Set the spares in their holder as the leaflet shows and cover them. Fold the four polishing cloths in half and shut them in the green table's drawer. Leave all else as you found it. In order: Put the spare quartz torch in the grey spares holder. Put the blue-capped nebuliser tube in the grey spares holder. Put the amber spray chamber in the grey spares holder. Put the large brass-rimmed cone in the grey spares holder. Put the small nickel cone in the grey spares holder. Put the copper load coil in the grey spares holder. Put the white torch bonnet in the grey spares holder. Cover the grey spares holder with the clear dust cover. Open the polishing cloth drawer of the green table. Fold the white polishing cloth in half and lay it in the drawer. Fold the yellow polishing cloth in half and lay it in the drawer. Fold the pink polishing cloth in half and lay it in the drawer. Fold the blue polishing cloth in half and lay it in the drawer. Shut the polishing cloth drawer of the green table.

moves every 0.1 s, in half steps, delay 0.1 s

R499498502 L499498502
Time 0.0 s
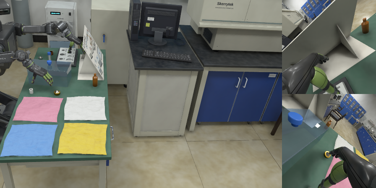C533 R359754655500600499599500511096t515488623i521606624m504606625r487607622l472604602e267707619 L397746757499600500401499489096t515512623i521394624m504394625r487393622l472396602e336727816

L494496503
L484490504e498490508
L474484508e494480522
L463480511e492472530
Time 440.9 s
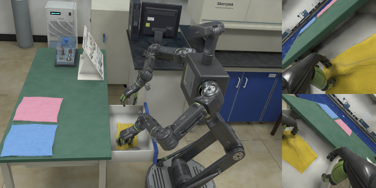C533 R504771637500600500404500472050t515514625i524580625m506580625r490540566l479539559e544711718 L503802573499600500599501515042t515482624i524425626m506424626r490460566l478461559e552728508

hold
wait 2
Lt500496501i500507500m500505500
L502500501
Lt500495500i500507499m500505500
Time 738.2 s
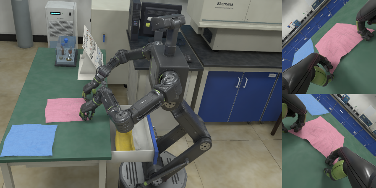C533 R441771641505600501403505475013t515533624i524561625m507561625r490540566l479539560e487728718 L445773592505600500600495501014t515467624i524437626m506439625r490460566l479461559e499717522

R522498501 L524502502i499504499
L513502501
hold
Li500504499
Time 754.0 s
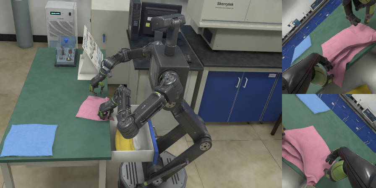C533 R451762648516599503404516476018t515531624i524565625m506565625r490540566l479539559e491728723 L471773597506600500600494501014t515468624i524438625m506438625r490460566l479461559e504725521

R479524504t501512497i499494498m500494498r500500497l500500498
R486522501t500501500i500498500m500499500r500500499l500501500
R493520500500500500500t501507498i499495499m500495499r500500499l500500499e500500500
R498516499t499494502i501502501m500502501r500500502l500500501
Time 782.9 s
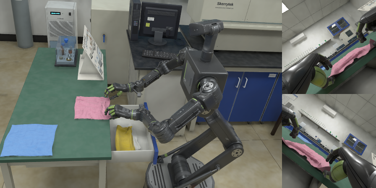C533 R468766647428565477438424480026t515526625i524568625m506567625r490540566l479539559e567743721 L475771599424565508565576494027t514475625i524433625m506433625r490460566l479461559e549732524

Rt500505500i500495500m500495500 Lt501498500i500506500m500505500
Rt500505500i500493500m500494500 Li500506500m500505500
Rt500505500i500494500m500494500 Li500506500m500505500
Rt500505500i500494500m500494500 Li500506500m500505500
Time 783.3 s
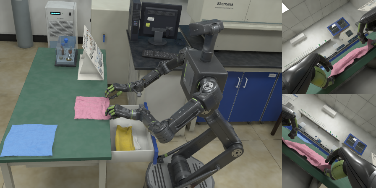C533 R468766647427565477438424480012t515533625i524561626m506560626r490540566l479539559e567743721 L475770599424565508565576494020t514476625i524441626m506440625r490460566l479461559e549732524

Rt500505500i500493500m500494500 Li500506500m500505500
Rt500505500i500494500m500494500 Li500506500m500505500
Rt500505499i500493499m500494499 Li500506499m500505500
Rt500506500i500493499m500494500 Li500506498m500506499
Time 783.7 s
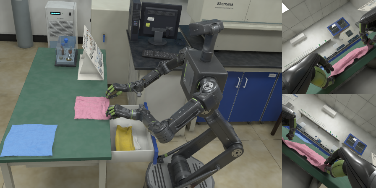C533 R468766647428565477438424480000t515539625i524553626m506553626r490540566l479539559e567743721 L475770599424565508565576494014t514476625i524448626m506446626r490460566l479461559e549732524

Rt500506500i500494499m500494500 Lm500506500
Rm500495499 Lt501494499i500499500m500501500
Rt500507497i498496499m500495497 Lt502487498i499501500m500502499r500500499l500500499
Rt501518494i497493498m499490495r500501498l500500498 Lt502486498i499502500m499502498r500500498l500500498
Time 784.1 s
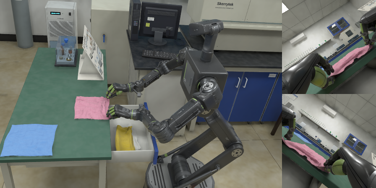C533 R468766647428565477438424480000t515540626i525549625m507550627r490540566l479539559e567743721 L475770599424565508565576494009t514476625i524452624m506452625r490460566l479461559e549732524

Rt503526490i496489496m498487493r500500497 Li499503499r500500497l500500498
Rt503528489i496488495m497486492r500500497l501500497 Lt502487497i499503499m500502499l500500498
Rr500500497 Li499502499m500502500
Rr500500497l501500498 Lt502487497
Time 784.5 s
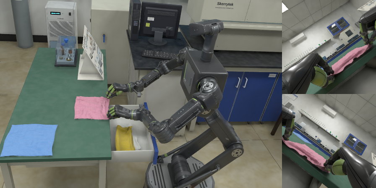C533 R468766647428565477438424480000t515542625i525547625m508549627r490540563l479539557e567743721 L475771599425565508565576494002t514473625i522457623m506454623r490460563l478461557e549732524

Rr500500497l500500498
Rr500500497l500500498 Lr500499499
Rl500500498
Rr500501497l500501498
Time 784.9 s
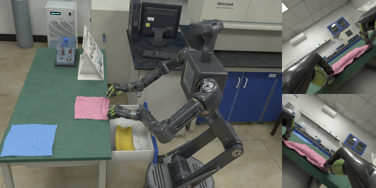C533 R468766647427565477438424480000t515542625i525547625m508549627r490540559l479539554e567743721 L475771599425565508565576494002t514472625i522456623m506455624r490459562l478461557e549732524

Rl500501498
hold
Rr499501499l500501499
hold
Rr500501499l500501499 L492494498
Rr500502499 L492490498500500504500
L495486497e495492501
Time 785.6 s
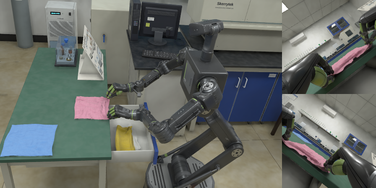C533 R468766647428565477438424480000t515542625i525547625m508549627r490542556l478541551e567743721 L475771599425565508565576494002t514472625i522456623m506455624r490459562l478461556e549732524

L495484497499500506500
L497486498
L504496500t501492498i500503499m500501499l500499499
Lt501491498m500502499r499500498l501499498
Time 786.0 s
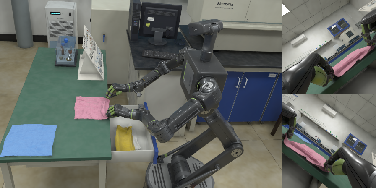C533 R468766647428565477438424480000t515542625i525547625m508549627r490543556l478542551e567743721 L474769598423563508563577493000t515466624i523454624m506455624r490459562l478461556e548731524

Lr499500497l501499498
Lt501491497i498505498m500503499l500499498
L501498498t501491497r500499497l500500498
Ll500499498
Lr500499498l500499498
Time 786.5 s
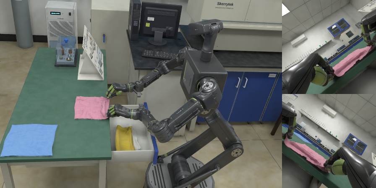C533 R468766647428565477438424480000t515542625i525547625m508549627r490543556l478542551e568743721 L474769598423563508563577493000t515465624i524454624m506455624r490458559l478459553e548731524

Lm499503498r500499498l500499498
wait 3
R501492498t503528487m496485491 L503494499t501489497m500503499
R503488499t503529487i495489495 L503490499
R503484499 L501486498499500497500
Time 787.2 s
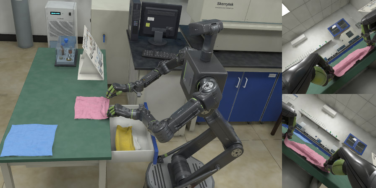C533 R468765647428565477438424480000t515542625i525547625m508549627r490543556l478542551e567743721 L475769599423563508563577493000t515465624i524454624m506455624r490457556l478458551e548731524

R503480499500498500500 L502482497500500496500m500504498
R504474500499498497500i495491496 L504476498500498496500
R505470499499500497500 L504474498500498496500
R504470500502502497500 L504472498500500493500
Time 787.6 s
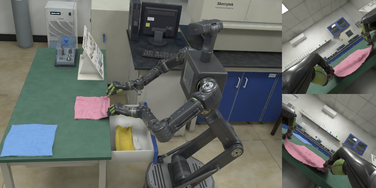C533 R469762647428565476438424479000t514542625i525545624m507549627r490543556l478542551e566741723 L475765598425565507565576493000t515465624i524454624m506455624r490457556l478458551e548729523

R504470500501500494500 L504472498499500490500e491476492
R503468499503500490500 L504470498499498490500e488474493
R503470499504502489500 L504472498500498488500
R503472502504502489500 L502474497500498488500
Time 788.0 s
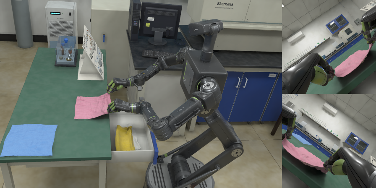C533 R469756648432569477434428479000t514542625i525545624m507549627r490543556l478542551e563735726 L475760598429570506570571494000t515465624i524454624m507455624r490457556l478458551e546724521

R504476500504502489500 L502474497499500490500
R504480500503502490500 L504480498498500492500
R504486500502500492500 L503486499499500495500
L503492499
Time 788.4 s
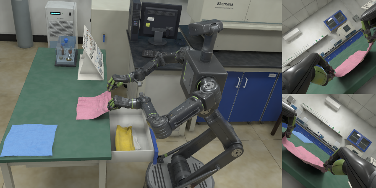C533 R470751648437575480428434478000t514542625i525545624m507550627r490543556l478542551e559730728 L476755598435576505575565493000t515465624i524454624m507455624r490457556l478458551e545720520

L503496499501500498500
hold
hold
hold
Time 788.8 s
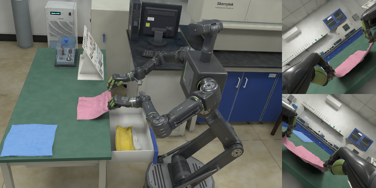C533 R470751648439577480427436477000t514542625i525545624m507550627r490543556l478542551e559729728 L476754598436577505577564494000t515465624i524454624m507455624r490457556l478458551e545720520

hold
R502496497
R502494497
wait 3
R503490499501500498500 L503490499499500497500
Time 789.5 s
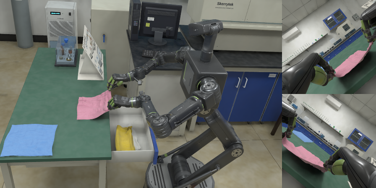C533 R470750648439577480427436477000t514542625i525545624m507550627r490543556l478542551e559729728 L476754598436577505576564494000t515465624i524454624m507455624r490457556l478458551e545720520

R500484500503500495500 L503482499499500495500
R500474500503502490500 L501472498501498491500
R499466497504502489500e476468502 L499466497500498488500e489468498
R500460496505500487500 L500458496499498486500e487460499
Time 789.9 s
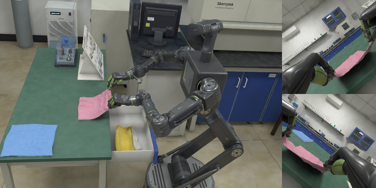C533 R470748648441578481425438477000t514542625i525545624m507550627r490543556l478542551e557726729 L476752598438579505578562493000t515465624i524454624m507455624r490457556l478458551e544717520

R499454497505500484500 L499452495498498483500e488458497
R501454498505502484500 L500452493498498483500e489460498
R499452497506502485500 L501452494497498485500e489458498
R500454496506502485500 L501454494499498486500
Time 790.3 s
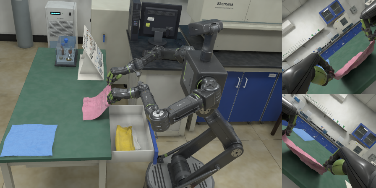C533 R470739648451586485418449476000t514543625i525545624m507550627r490543556l478542551e551718729 L476742597449586503586551495000t515465624i524454624m507455624r490457556l478458551e541709519

R500454496505502484500 L501452494500498484500
R500452496505502484500 L501452491500498484500
R500450496504502486500 L503452490499498486500
R502448492504502486500 L504448489497498485500
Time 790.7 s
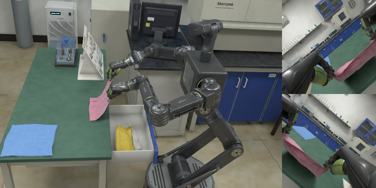C533 R470730648461592489412460475000t514543625i525545624m507550627r490543556l478542551e545713726 L476733596460592502591540496000t515465624i524454624m507455625r490457556l478458551e540701519

R506446490505502484500 L507444488499498486500e496458502
R507446488505502484500 L508446486499498486500e498458499
R508448486505502487500 L509450484499498486500
R512456484504502489500 L512456484499498486500
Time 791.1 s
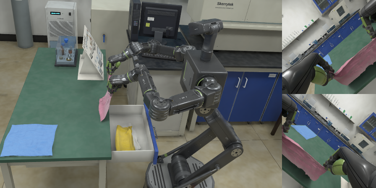C533 R472719646472596492408471475000t514543625i525545624m507550627r490543556l478542551e538706722 L477722593470595501595530497000t515465624i524454624m507455625r490457556l478458551e539692519

R513460482503502488500 L515460483500498488500
R513472482502502489500 L514472480500498488500t501489497
R514480480502502492500 L514480480501498491500
R517488480504502493500 L515488479500498493500
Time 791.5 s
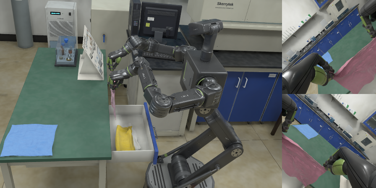C533 R474711643480598495405480476000t514543625i525545624m507550627r490543556l478542551e532702716 L480714590480598500598520498000t515464624i524454624m507455625r490457556l478458551e540687518

R516490477502502492500 L517492475500498493500
R518492473502500492500 L517492471500498493500
R520492470501500494500 L519492467500500493500
R523492465501500494500 L522494466500500493500e521492473
